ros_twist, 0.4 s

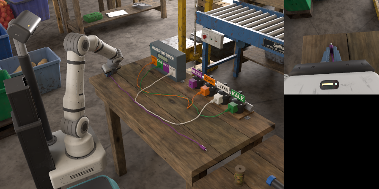R 391 401 857, -8 60 -79, 99 15 1, 12. Base. Camera -128 -1329 1834, 33 77 -54, 90 -43 -7

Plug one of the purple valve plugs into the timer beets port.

twist: {linear: {x: 0.114, y: -0.002, z: 0.156}, angular: {x: 0.00, y: 0.00, z: -0.53}}
gripper: {position: 0.000}
cmd_vel: {linear: {x: 0.000, y: 0.000}, angular: {z: 0.000}}
